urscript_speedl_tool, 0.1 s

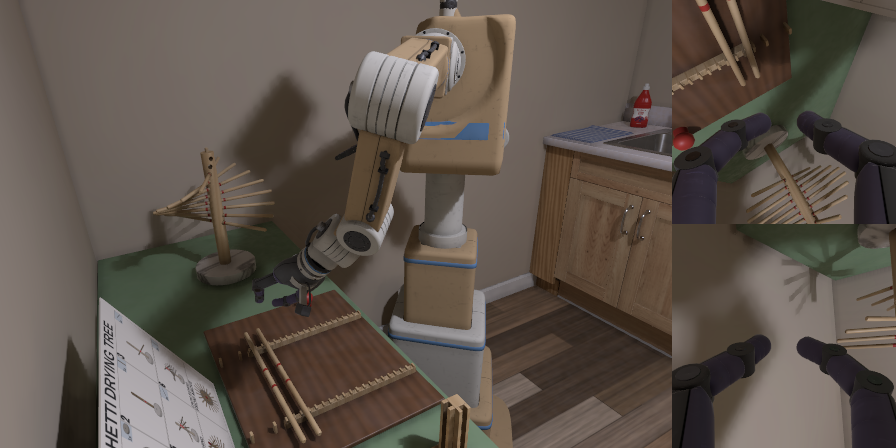R -4 369 1429, -88 44 16, -23 -11 -97, 19, tips 0 -18 146, 0 17 147. L -154 466 730, -62 69 38, -79 -51 -35, 19, tips 0 18 146, 0 -18 147. Base. Camera 654, -2 39 92, 100 5 0

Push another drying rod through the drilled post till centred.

speedl(in_tool([0.000, 0.000, 0.000, 0.00, 0.00, 0.00]), a=5) # right
rq_move(216) # right
set_thumb([0.000, 0.000, 0.000]) # right
set_index([0.000, 0.000, 0.000]) # right
speedl(in_tool([0.199, -0.109, 0.001, -0.01, 0.03, -0.09]), a=5) # left
rq_move(217) # left
set_thumb([0.000, 0.000, 0.000]) # left
set_index([0.000, 0.000, 0.000]) # left
set_base([0.000, 0.000, 0.00])
